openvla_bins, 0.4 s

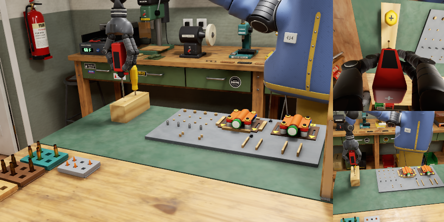R -178 -177 1400, 0 98 21, 89 10 -45, 36, tips 0 -29 177, 15 30 178, -15 30 178. Camera 515, -6 -94 -34

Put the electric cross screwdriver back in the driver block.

129 133 131 128 128 128 35 128 128 128 128 128 128 128 128 128
